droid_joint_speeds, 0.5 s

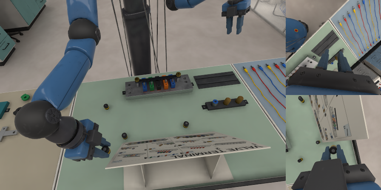R joints 23 37 62 18 -98 -89, 628 -369 202, 11 29 -95, 94 -35 0, 23. L joints 24 -16 143 0 -107 -90, 343 332 264, 31 14 -94, 86 39 34, 31. Torso joints 830. Base. Camera 807 -270 659, -58 16 -80, 35 93 -7

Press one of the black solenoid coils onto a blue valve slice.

[-0.16, -0.78, 1.11, -0.07, -0.04, 1.00, 0.86, -0.01, 0.00, 0.00, 0.00, 0.00, 0.00, 0.67, 0.000, 0.000, 0.000, 0.000]
